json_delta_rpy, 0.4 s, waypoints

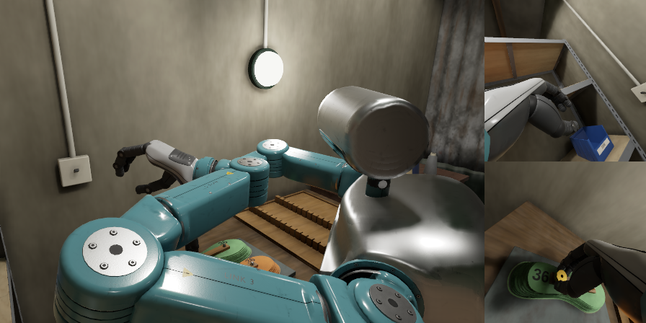R 536 -126 74, 0 1 -100, 65 -76 -1, 16, tips 13 29 124, 24 60 126, 7 60 124. L 505 124 393, 83 5 -55, -52 -25 -81, 31, tips 15 -24 125, 24 -70 125, 6 -70 125. Base. Camera 101 594 614, 35 -89 -30, -93 -37 0

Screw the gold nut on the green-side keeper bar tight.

{"right": {"position": {"x": -0.2, "y": 1.3, "z": 0.3}, "rotation": {"roll": -0.8, "pitch": 0.3, "yaw": -53.2}, "grip": 0.01, "thumb": {"thumb_x": 6.1, "thumb_y": 15.9, "thumb_z": -4.0}, "index": {"index_x": -1.0, "index_y": -8.3, "index_z": -2.8}, "middle": {"middle_x": -0.4, "middle_y": -5.8, "middle_z": -2.6}}, "left": {"position": {"x": 0.3, "y": 0.5, "z": -0.5}, "rotation": {"roll": 0.0, "pitch": 0.0, "yaw": -0.1}, "thumb": {"thumb_x": 0.1, "thumb_y": 0.4, "thumb_z": 0.1}, "index": {"index_x": 0.1, "index_y": -0.2, "index_z": 0.0}, "middle": {"middle_x": 0.0, "middle_y": -0.3, "middle_z": 0.1}}}
